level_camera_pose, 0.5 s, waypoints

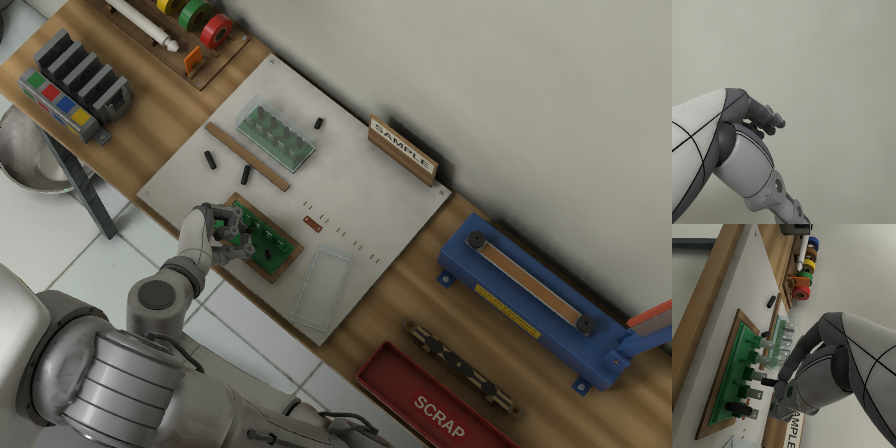R -115 1595 517, 76 59 27, -32 -2 95, 0, tips 18 42 122, 20 60 124, 7 48 68, -11 46 61. L -309 966 661, 96 28 -7, -17 33 -93, 104, tips 9 10 133, 25 -112 135, 7 -113 135, -11 -113 131. Camera 1665, 1 95 32, 100 -1 0
R471899379576559527468498595000t500500500i500500500m500500500r500500500 L423742415596528493483533407104t500500500i500500500m500500500r500500500

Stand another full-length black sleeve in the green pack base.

R473902378580553528469497595001t500503499i500498499m500500502r500499501
